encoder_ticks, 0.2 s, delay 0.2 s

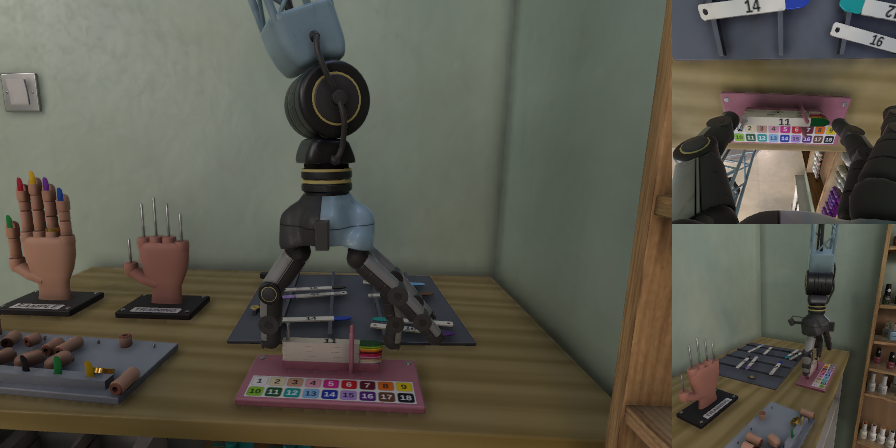R joints 48 41 -14 121 25 20 23, 336 -476 60, -1 -2 -100, -25 -97 2, 130, tips 0 -75 179, 30 124 157, 0 79 178, -30 125 156. Torso joints 541. Base. Camera -134 -397 284, 97 -18 -18, -18 -98 0
2592,2512,1889,3423,2328,2279,2311,130,0,-75,179,30,124,157,0,79,178,-30,125,156,541,0,0,2048

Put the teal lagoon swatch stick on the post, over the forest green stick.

2592,2512,1889,3423,2328,2279,2311,138,0,-81,177,30,125,157,0,80,178,-30,125,157,541,0,0,2048
